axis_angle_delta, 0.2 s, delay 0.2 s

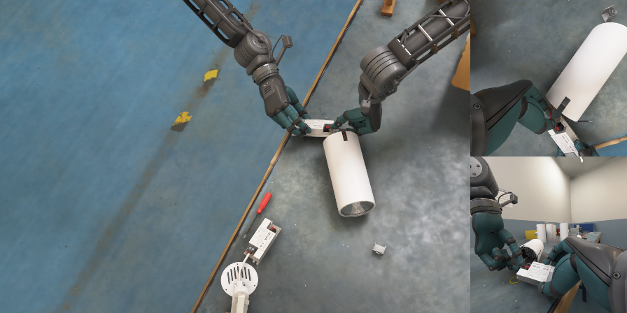R 469 209 32, 13 76 -64, 87 22 44, 34, tips 16 22 124, 24 71 125, 7 70 125, -10 43 56. L 452 290 42, 20 -70 -68, 12 -68 73, 1, tips 15 -35 124, 16 -59 125, 6 -44 75, -10 -40 66. Base. Camera 1242 498 1352, -42 -27 -87, -42 90 -8

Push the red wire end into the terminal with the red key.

right position: 0.0 0.0 0.0; gripper: 1.9; thumb: 0.4 3.0 -0.9; index: -0.2 -1.6 -0.4; middle: -0.1 -1.3 -0.5; ring: 0.0 -0.1 0.0
left position: 0.0 0.0 0.0; gripper: 0.0; thumb: 0.0 -0.5 0.0; index: 0.1 0.5 0.0; middle: 0.0 0.0 -0.1; ring: 0.0 0.0 0.0
base: 0.0 0.0 0.0
